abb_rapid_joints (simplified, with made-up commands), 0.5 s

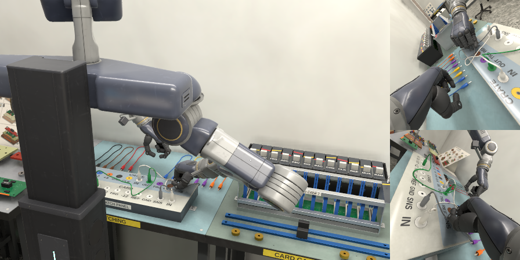R joints 91 62 -128 116 87 -24 -48, 349 -119 40, 17 28 -94, 48 81 33, 0, tips 35 65 102, 20 41 64, 6 42 62, -10 38 58, -22 37 54. L joints 29 83 -107 82 115 -45 -52, 467 14 73, 0 -1 -100, 0 100 -1, 6, tips 18 -32 106, 18 -62 108, 7 -43 75, -10 -40 66, -21 -39 60. Torso joints 559. Base. Camera -829 -551 787, 88 28 -39, 31 -95 1
T_ROB_R: MoveAbsJ [90.7,62.0,-127.5,115.7,86.7,-23.7,-48.1], v10, fine, tool0;
T_ROB_R: g_MoveTo 0.0;
T_ROB_R: Set_thumb [34.9,65.1,102.3];
T_ROB_R: Set_index [20.0,41.3,63.7];
T_ROB_R: Set_middle [5.8,41.8,62.1];
T_ROB_R: Set_ring [-9.9,37.5,58.3];
T_ROB_R: Set_little [-22.1,37.3,54.4];
T_ROB_L: MoveAbsJ [29.4,82.8,-106.6,81.9,115.0,-45.1,-52.2], v10, fine, tool0;
T_ROB_L: g_MoveTo 5.5;
T_ROB_L: Set_thumb [17.9,-32.1,106.1];
T_ROB_L: Set_index [17.8,-62.0,107.9];
T_ROB_L: Set_middle [6.6,-43.1,74.6];
T_ROB_L: Set_ring [-9.8,-40.4,66.1];
T_ROB_L: Set_little [-21.4,-38.7,59.6];
Set_torso [559.2];
Set_base [0.0,0.0,0.0];

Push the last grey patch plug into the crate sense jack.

T_ROB_R: MoveAbsJ [89.9,69.5,-116.6,125.7,86.1,-30.4,-34.6], v150, fine, tool0;
T_ROB_R: Set_thumb [35.3,65.4,102.8];
T_ROB_R: Set_index [20.7,42.1,64.1];
T_ROB_R: Set_middle [5.4,39.6,64.3];
T_ROB_R: Set_ring [-9.8,37.2,59.1];
T_ROB_R: Set_little [-21.7,37.4,55.1];
T_ROB_L: MoveAbsJ [29.5,82.9,-106.5,82.0,115.0,-45.1,-52.1], v10, fine, tool0;
T_ROB_L: g_MoveTo 5.6;
T_ROB_L: Set_thumb [17.9,-32.0,106.1];
T_ROB_L: Set_index [17.8,-61.9,107.8];
T_ROB_L: Set_middle [6.5,-43.7,74.4];
T_ROB_L: Set_ring [-9.8,-40.1,65.4];
T_ROB_L: Set_little [-21.2,-38.7,59.6];
Set_base [-0.1,0.0,0.0];
